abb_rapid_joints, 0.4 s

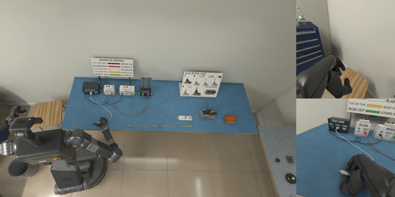R joints -39 46 2 118 33 -27 50, 288 -305 -3, 15 47 -87, 95 -30 0, 11, tips 18 29 106, 18 66 107, 6 44 74, -10 40 66, -21 39 60. L joints 25 75 -46 123 16 -61 132, 464 356 172, 54 -36 -76, -55 -83 0, 14, tips 17 -27 106, 17 -67 108, 7 -44 74, -10 -41 66, -21 -39 59. Torso joints 368. Base. Camera -432 -598 1710, 47 -13 -87, -18 -98 5
T_ROB_R: MoveAbsJ [-39.3,46.4,2.3,117.9,32.5,-26.9,50.3], vmax, fine, tool0;
T_ROB_R: g_MoveTo 10.9;
T_ROB_R: Set_thumb [17.5,28.7,106.2];
T_ROB_R: Set_index [17.8,65.5,107.5];
T_ROB_R: Set_middle [6.5,43.8,74.2];
T_ROB_R: Set_ring [-9.9,40.3,65.9];
T_ROB_R: Set_little [-21.4,39.3,59.7];
T_ROB_L: MoveAbsJ [25.3,75.1,-45.9,122.9,16.1,-60.6,132.2], vmax, fine, tool0;
T_ROB_L: g_MoveTo 13.5;
T_ROB_L: Set_thumb [17.0,-26.8,106.1];
T_ROB_L: Set_index [17.5,-67.0,107.6];
T_ROB_L: Set_middle [6.6,-43.5,74.1];
T_ROB_L: Set_ring [-10.0,-40.7,65.9];
T_ROB_L: Set_little [-21.2,-38.9,59.4];
Set_torso [367.5];
Set_base [0.0,0.0,0.0];

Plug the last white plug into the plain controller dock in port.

T_ROB_R: MoveAbsJ [-39.3,46.4,2.3,117.8,32.5,-26.8,50.2], vmax, fine, tool0;
T_ROB_R: g_MoveTo 3.3;
T_ROB_R: Set_thumb [17.5,33.7,106.2];
T_ROB_R: Set_index [18.3,59.6,107.5];
T_ROB_R: Set_middle [6.6,43.9,73.7];
T_ROB_R: Set_ring [-9.9,40.3,66.0];
T_ROB_R: Set_little [-20.8,39.4,59.3];
T_ROB_L: g_MoveTo 13.6;
T_ROB_L: Set_thumb [17.0,-26.2,106.7];
T_ROB_L: Set_middle [6.6,-43.5,74.2];
T_ROB_L: Set_ring [-10.0,-40.8,65.6];
T_ROB_L: Set_little [-20.8,-38.9,59.4];
Set_base [0.0,-0.1,0.0];
